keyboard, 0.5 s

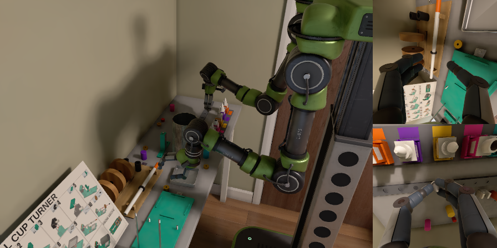R 139 860 1559, -3 100 -9, -28 -10 -95, 4, tips 0 -11 145, 12 9 146, -12 10 146. L -61 822 966, -68 71 21, 67 71 -21, 47, tips 0 33 145, 12 -31 147, -12 -31 147. Base. Camera 1751, 1 53 85, 100 -2 0

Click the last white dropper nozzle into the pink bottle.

R> d23 r23 s90 q14 x4
